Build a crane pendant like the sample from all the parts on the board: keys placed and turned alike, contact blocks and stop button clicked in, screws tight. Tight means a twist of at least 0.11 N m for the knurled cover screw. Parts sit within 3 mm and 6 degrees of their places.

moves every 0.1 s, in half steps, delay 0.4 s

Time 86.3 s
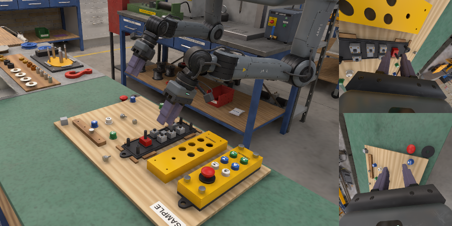C527 R465602535457585469541549577038e554571613 L501608449456588483439457433030e610573484

hold
hold
B500500503
B500500511
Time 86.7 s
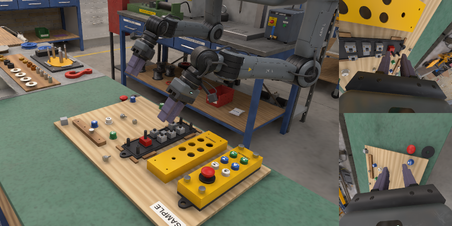C527 R465602535456585469541549577038e553571613 L501606448451585481443452433030e613573485

B500500523
B500500534
B500500545
B500500554
B500500562
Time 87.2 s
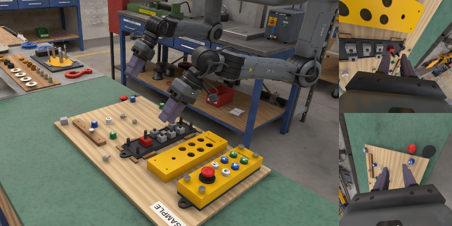C527 R465602534457585469540549578038e552571613 L502606447451585480444452433030e614573485

B500500568
B500500572
B500500575
B500500576
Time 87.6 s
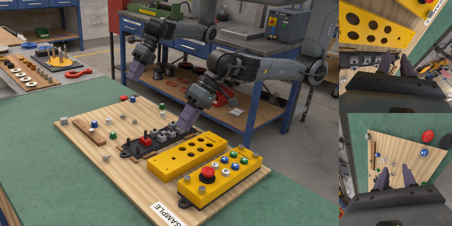C527 R468602517461585463529549582038e544570607 L516606436454585474453452426030e622573489

B500500574
B500500570
B500500565
B500500559
